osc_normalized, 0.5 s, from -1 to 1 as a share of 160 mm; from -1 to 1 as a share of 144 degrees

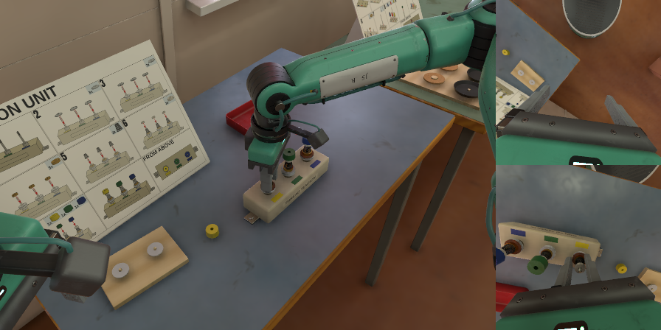R 433 -499 76, 1 0 -100, 12 99 0, 25. L 537 -40 306, 0 0 -100, 0 100 0, 110. Base. Camera 326 34 636, 20 -70 -69, -97 -24 -3

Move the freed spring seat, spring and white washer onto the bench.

[0.002, 0.000, -0.028, 0.000, 0.000, 0.000, 0.55, 0.000, 0.000, 0.000, 0.000, 0.000, 0.000, -1.00, 0.000, 0.000, 0.000]
